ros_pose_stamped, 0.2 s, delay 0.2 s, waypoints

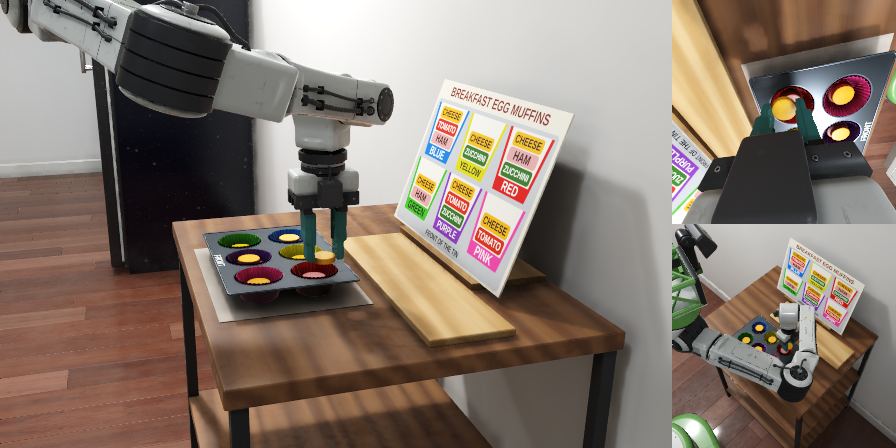R 696 -8 69, 0 0 -100, -96 -28 0, 33. Base. Camera 699 -1043 442, 1 95 -31, 100 -1 0
pose: {position: {x: 0.6957, y: -0.0082, z: 0.0692}, orientation: {x: 0.799, y: -0.602, z: 0.003, w: 0.000}}
gripper: {position: 0.0330}
base: {forward: 0.0000, left: 0.0000, turn_left: 0.000}

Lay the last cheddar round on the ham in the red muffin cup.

pose: {position: {x: 0.6812, y: 0.0015, z: 0.0502}, orientation: {x: 0.799, y: -0.602, z: 0.003, w: 0.001}}
gripper: {position: 0.0314}
base: {forward: -0.0001, left: -0.0004, turn_left: 0.000}
